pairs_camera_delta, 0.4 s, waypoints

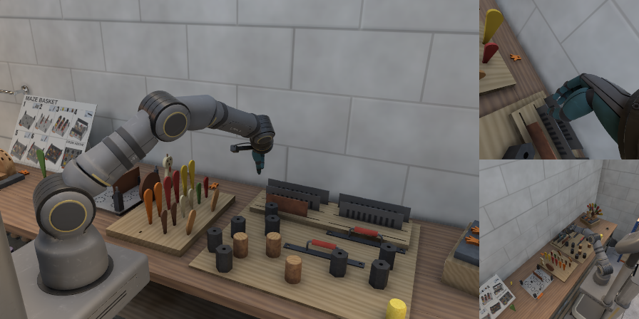R 62 27 1233, 5 86 51, 7 -51 86, 18, tips 13 24 105, 18 54 105, 4 54 105. Base. Camera 657, 1 -93 -38

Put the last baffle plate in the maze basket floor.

position x=+87 y=+65 z=-3 rotation rx=-0.1 ry=+16.5 rz=+9.7 grip=+1 thumb thumb_x=+0 thumb_y=+0 thumb_z=+0 index index_x=+0 index_y=+0 index_z=+0 middle middle_x=+0 middle_y=+1 middle_z=+0
